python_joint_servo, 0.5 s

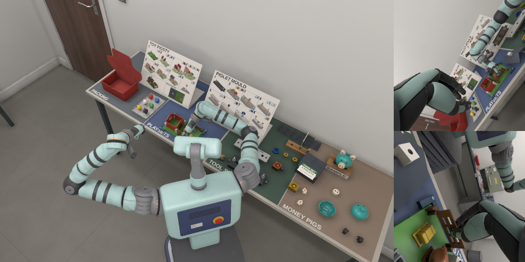R joints 79 45 -49 85 141 -91 -68, 550 -45 56, 24 34 -91, -73 69 7, 0, tips 11 34 104, 16 45 105, 3 45 106. L joints 71 86 9 134 132 -99 49, 398 201 333, 42 -5 -91, -58 76 -31, 14, tips 13 -26 105, 18 -52 105, 3 -52 105. Torso joints 132. Base. Camera -437 173 1420, 58 -17 -80, -26 -97 2
right.servo_j([1.386, 0.792, -0.850, 1.475, 2.460, -1.596, -1.183])
right.gripper.move(0.000)
right.move_thumb(0.011, 0.034, 0.104)
right.move_index(0.016, 0.045, 0.105)
right.move_middle(0.003, 0.045, 0.106)
left.servo_j([1.241, 1.507, 0.154, 2.333, 2.307, -1.721, 0.854])
left.gripper.move(0.014)
left.move_thumb(0.013, -0.026, 0.105)
left.move_index(0.018, -0.052, 0.105)
left.move_middle(0.003, -0.052, 0.105)
torso.move(0.132)
base.move(0.000, 0.000, 0.000)

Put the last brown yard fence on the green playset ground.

right.servo_j([1.385, 0.789, -0.850, 1.471, 2.458, -1.597, -1.185])
right.move_thumb(0.011, 0.051, 0.097)
right.move_index(0.016, 0.034, 0.100)
right.move_middle(0.004, 0.038, 0.102)
left.servo_j([1.240, 1.506, 0.153, 2.332, 2.306, -1.721, 0.853])
left.move_index(0.017, -0.053, 0.105)
